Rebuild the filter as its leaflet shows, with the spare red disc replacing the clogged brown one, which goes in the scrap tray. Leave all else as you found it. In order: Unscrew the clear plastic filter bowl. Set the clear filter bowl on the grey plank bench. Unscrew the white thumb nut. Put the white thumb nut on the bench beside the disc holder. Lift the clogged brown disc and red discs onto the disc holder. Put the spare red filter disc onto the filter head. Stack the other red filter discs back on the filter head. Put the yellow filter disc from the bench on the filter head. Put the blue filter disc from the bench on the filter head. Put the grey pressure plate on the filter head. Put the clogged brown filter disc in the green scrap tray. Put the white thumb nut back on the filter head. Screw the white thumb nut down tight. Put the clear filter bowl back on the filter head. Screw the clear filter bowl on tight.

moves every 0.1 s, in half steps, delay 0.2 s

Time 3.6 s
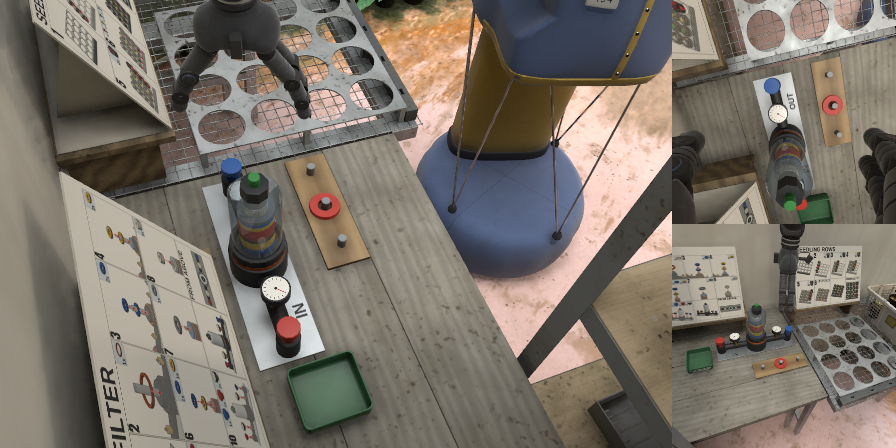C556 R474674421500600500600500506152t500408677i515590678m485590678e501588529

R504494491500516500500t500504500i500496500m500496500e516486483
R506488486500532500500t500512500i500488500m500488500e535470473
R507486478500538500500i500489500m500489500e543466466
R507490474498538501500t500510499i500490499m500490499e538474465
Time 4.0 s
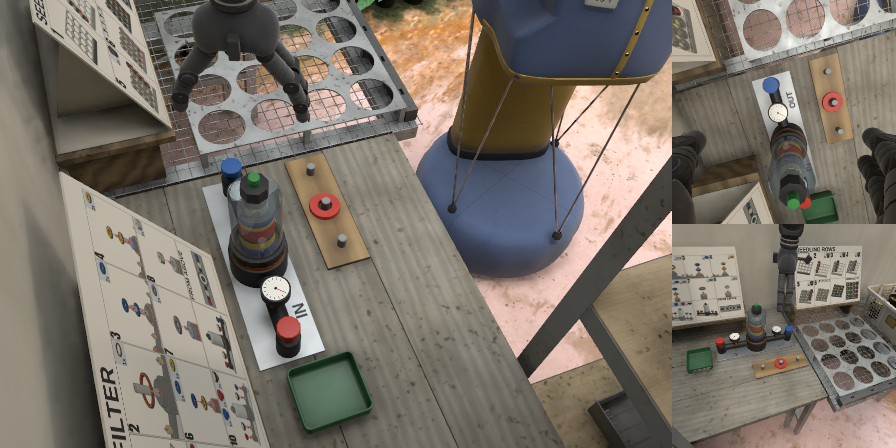C556 R474673419500600500600500495148t500414677i515584679m485584679e506585526

R506494472498538501500t500507499i500490499m500490499e520490465
R507496474498540501500t500506500i500489500m500489500e516496465
R507496474498540501500t500506500i500488500m500488500e516496465
R509494473500538500500t500507500i500495500m500495500
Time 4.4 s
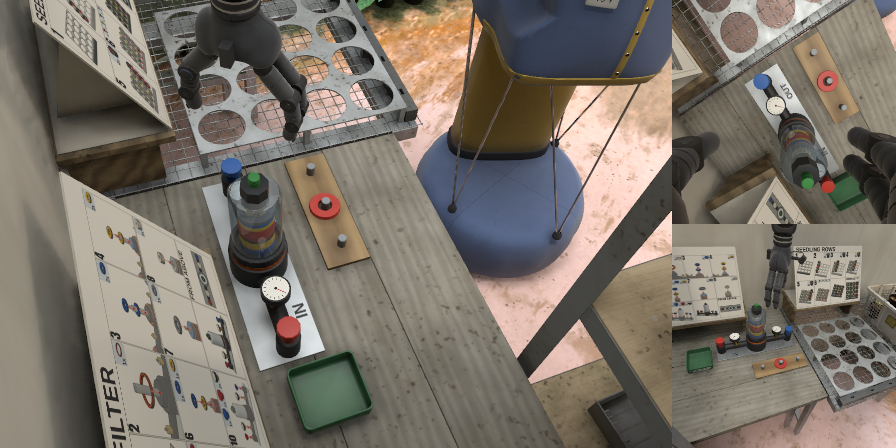C556 R475672412500600500593500463119t500426677i515568678m485568678e512580520

R510492470498538501500t500508500i500495500m500495500
R508498471498538501500t500508500i500497500m500497500
R507496474500538500500t500499500i500496500m500496500e500514464
R509496473500538500500t500508501i500489500m500489500e516500460
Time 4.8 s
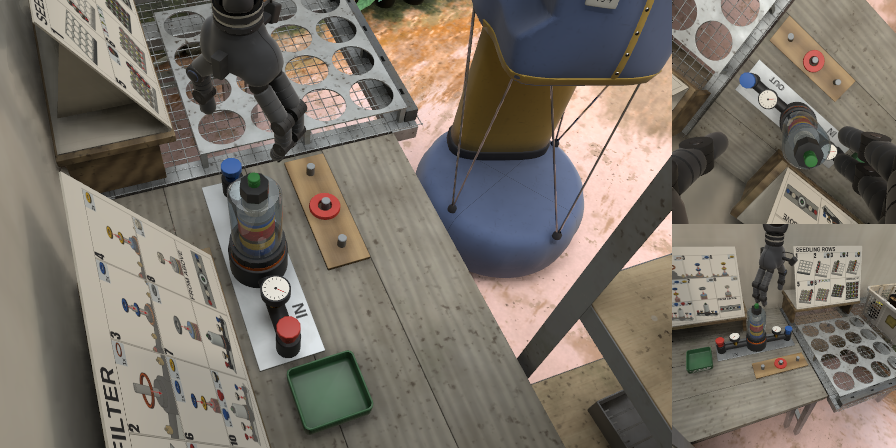C556 R477672407500600500581500441105t500435677i515562678m485562678e514581514

R510494472498538501500t500503500i500499500m500499500e515502463
R509496473498538501500t500508500i500496500m500496500e504512464
R507496474500538500500t500499499i500504500m500504500
R506498472500538500500
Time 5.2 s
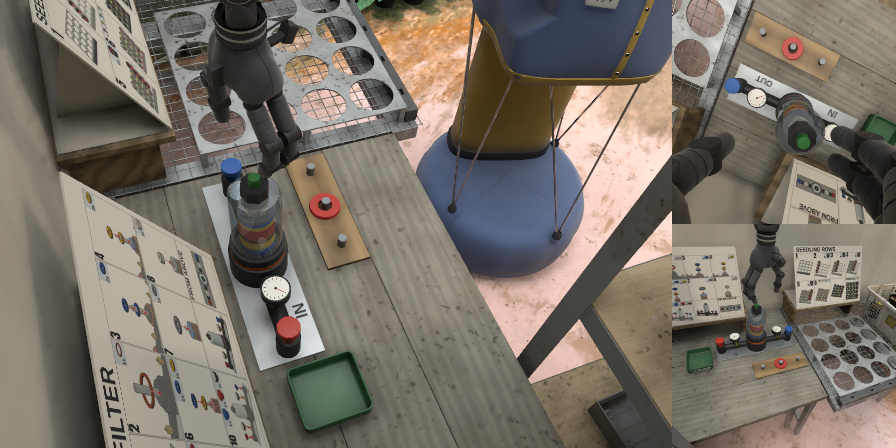C556 R478672400500600500561501421095t500440677i515557678m485557678e517581507

R507498474498538501500e508510467
R507496478498536501500i500502500m500502500e512504471
R506494490500524500500e507504478
Re498508487
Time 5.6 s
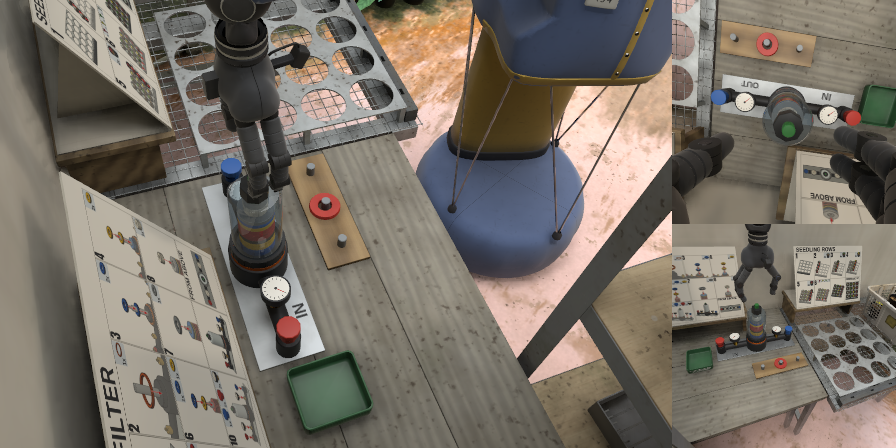C556 R479672394500600501537501407099t500438676i515560678m485560678e519582501

R502498504
hold
hold
hold
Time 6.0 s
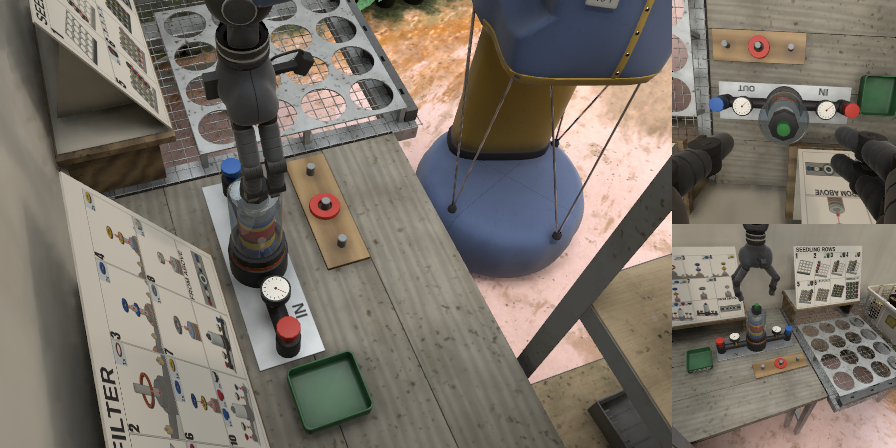C556 R479672394500600501533501406100t500438676i515560678m485560678e520582500

R504494503
R505492502
hold
hold
hold
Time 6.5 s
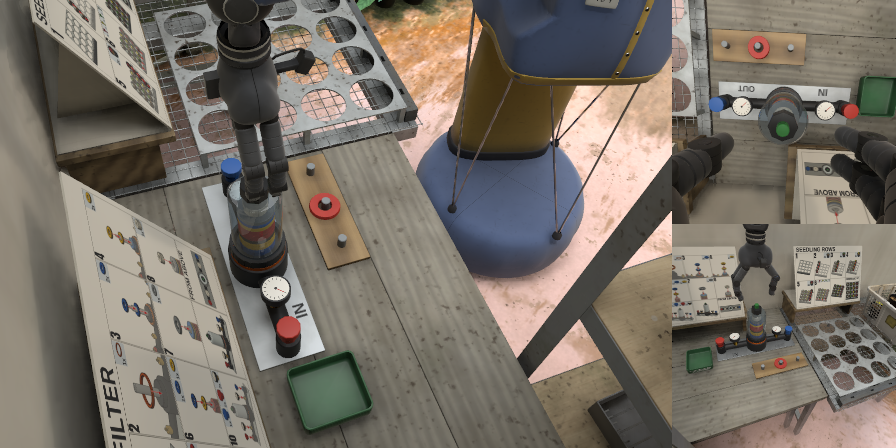C556 R480671394500600501533501406100t500438676i515560678m485560678e520581500

R504508503498512501500
R505520504498524501500
R501538506500530500500
R503550505500530500500
R503558505500530500500
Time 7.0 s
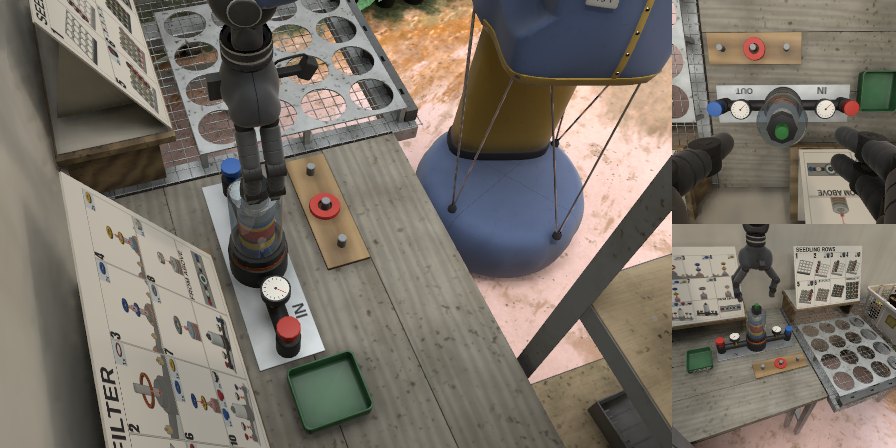C556 R480675394500600500523500403100t500438676i515560678m485560678e515584502

R505558504500530500500
R504556503500530500500e476528497
R504556503500528500500e484522495
R504542503498528501500e480524497
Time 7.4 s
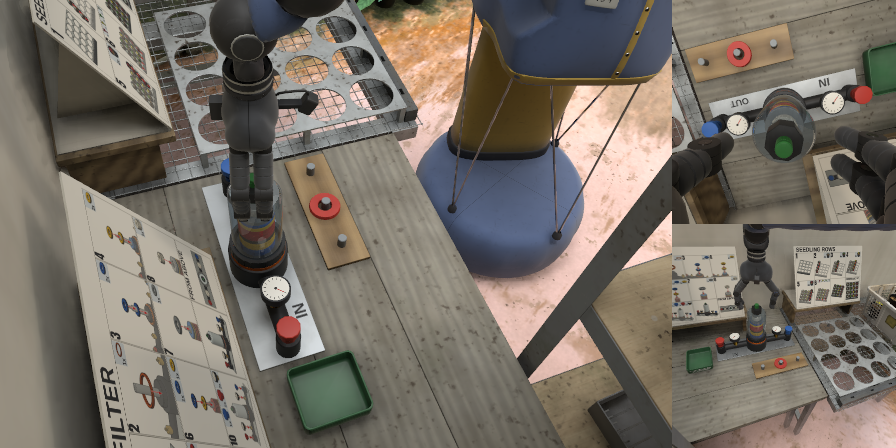C556 R480688394500600501500501400100t500438676i515560678m485560678e508591503

R502528504498528501500
R500512504497518499500
hold
R504496503500500500500
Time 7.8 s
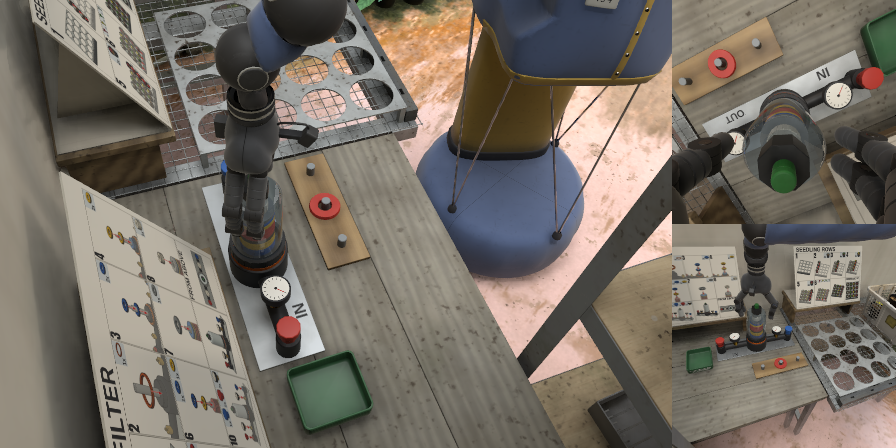C556 R480696395500600500480500402100t500438676i515560678m485560678e505595504

hold
R503496501t500505500i500496500m500496500
R501496502500498500500t500513500i500488500m500488500
R501496502500496500500i500488500m500488500
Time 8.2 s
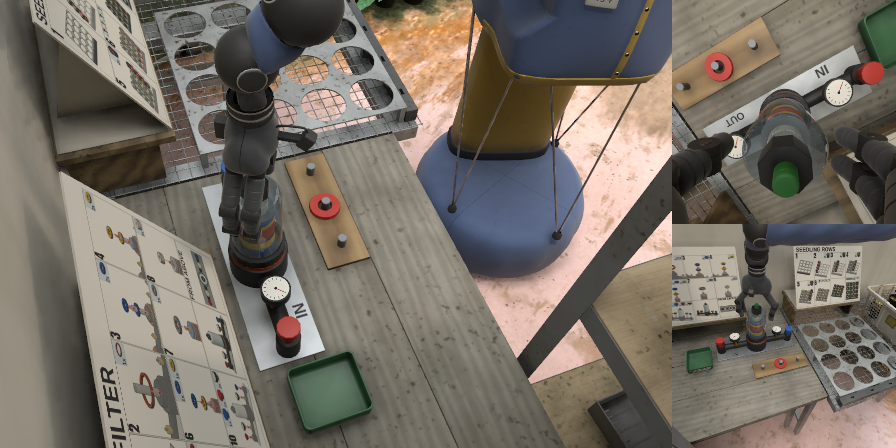C556 R480697395500600500479500402100t500438676i515560678m485560678e505595504

R503496501500494500500i500488500m500488500
R503496501500494500500t500499500i500495500m500495500
R504496503500494500500t500499500i500500499m500499500
R502496504500488500500t500506500i500497500m500496500
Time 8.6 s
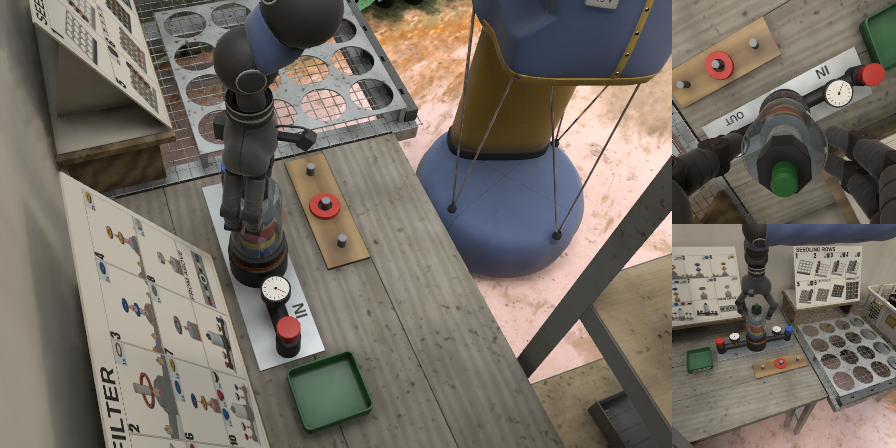C556 R480697394500600501482501402077t500448676i515548678m485549678e505594503

R502496504498454501500t500513499i500492499m500491499
R504496503498416501500t500516498i500488499m500488498
R504496503500396500500
R503496501500394500500t500516498i500487498m500486498e536472484
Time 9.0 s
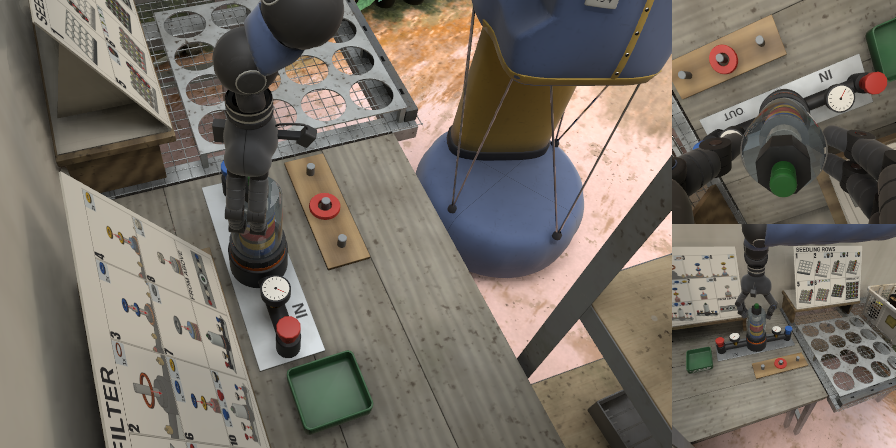C556 R480697394500600500506500400076t500450676i515547678m485548678e508592503

R503496501499394498500
R504494503497394499500i500488499m500487499
R504494503497394499500
R503496501498394501500
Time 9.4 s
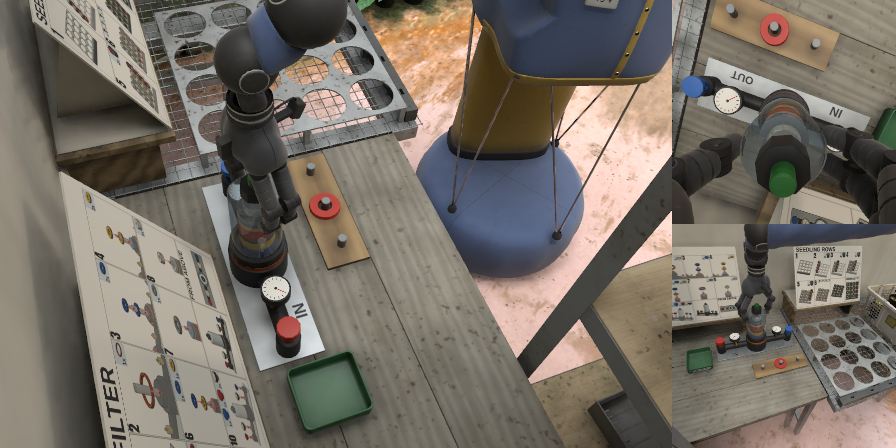C556 R480697395500600501574500433075t500450676i515546678m485548678e516584502

R503496501500394500500e542476481
R503496501499394498500
R503496501499398498500
R503496501497402499500e512496492
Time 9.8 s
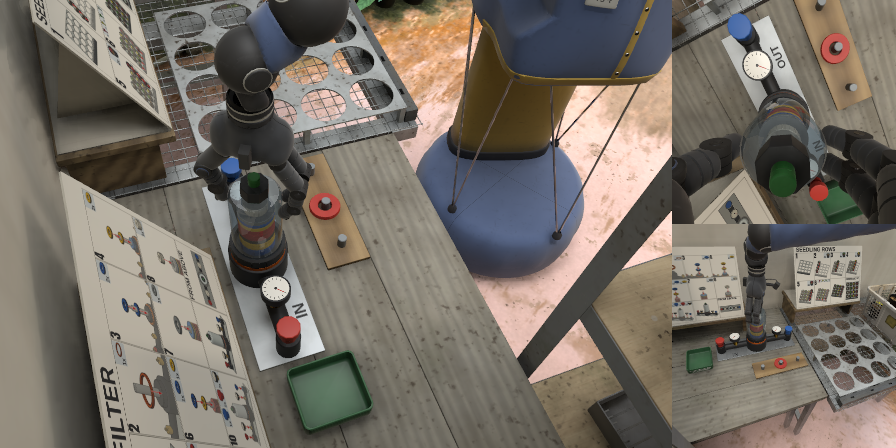C556 R480697395500600501600500505075t500449676i515546678m485547678e525578499

R505496502497404499500e494506496
R504496503499404498500e487510496
R504496500499404498500e491510491
R504496500500404500500e493510490
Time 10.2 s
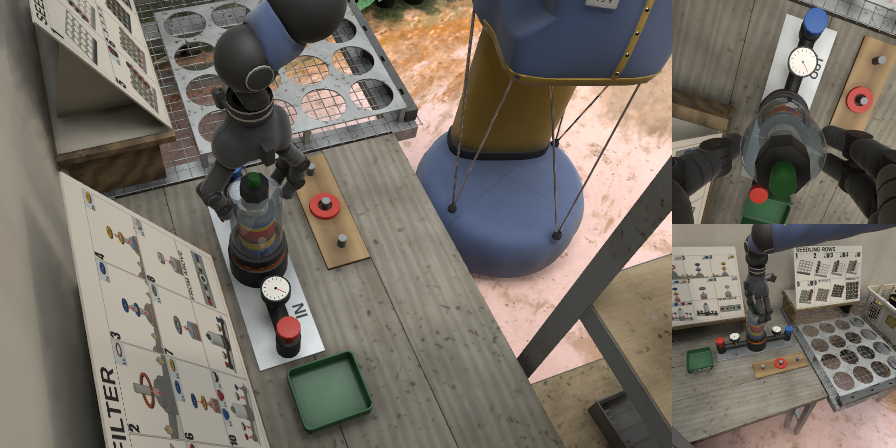C556 R480696395500600500571500570075t500449676i515546678m485547678e527576499

R505496502500404500500e493512490
R505496502500404500500e493510490
R505496502499404498500e493510490
R505496502499404498500e495510489
